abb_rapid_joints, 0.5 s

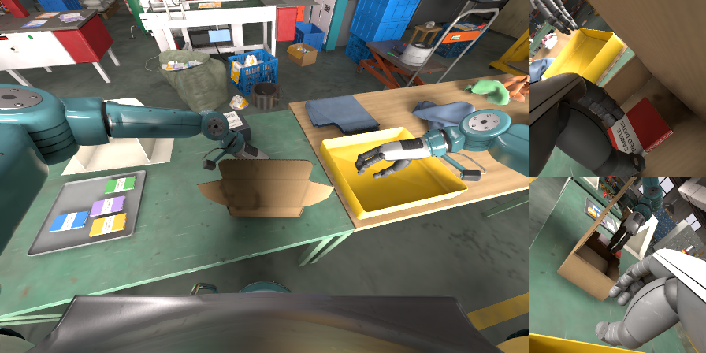R joints 65 73 -70 94 132 -61 -78, 439 -302 969, 4 26 -97, 17 95 26, 35, tips 15 22 124, 21 72 125, 4 72 125. L joints 94 26 -111 89 115 -38 -45, 462 25 909, 0 0 -100, 2 100 0, 50, tips 15 -11 124, 21 -76 125, 4 -76 126. Torso joints 332. Base. Head 0 54. Camera 132 1 1377, 58 0 -81, 0 -100 0
T_ROB_R: MoveAbsJ [64.5,73.1,-69.5,93.9,132.0,-60.6,-78.1], vmax, fine, tool0;
T_ROB_R: g_MoveTo 35.3;
T_ROB_R: Set_thumb [15.1,21.7,124.0];
T_ROB_R: Set_index [21.3,72.2,125.5];
T_ROB_R: Set_middle [4.4,71.7,125.5];
T_ROB_L: MoveAbsJ [94.0,25.8,-111.0,89.1,115.5,-37.6,-44.5], vmax, fine, tool0;
T_ROB_L: g_MoveTo 50.4;
T_ROB_L: Set_thumb [15.3,-10.6,124.4];
T_ROB_L: Set_index [20.5,-75.7,125.4];
T_ROB_L: Set_middle [4.0,-76.3,125.6];
Set_torso [331.6];
Set_base [0.0,0.0,0.0];
Set_head [0.1,54.4];

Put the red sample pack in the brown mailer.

T_ROB_R: MoveAbsJ [64.4,73.1,-69.6,93.9,132.0,-60.5,-78.1], vmax, fine, tool0;
T_ROB_R: g_MoveTo 35.1;
T_ROB_R: Set_thumb [15.3,21.6,124.5];
T_ROB_R: Set_index [21.3,71.9,126.1];
T_ROB_R: Set_middle [4.4,71.8,125.5];
T_ROB_L: MoveAbsJ [84.8,21.7,-112.4,81.4,113.4,-32.4,-49.1], vmax, fine, tool0;
T_ROB_L: g_MoveTo 35.2;
T_ROB_L: Set_thumb [16.2,-34.6,120.4];
T_ROB_L: Set_index [20.2,-61.5,122.4];
T_ROB_L: Set_middle [4.2,-68.2,123.6];
Set_base [0.0,-0.1,0.0];
Set_head [0.0,54.4];
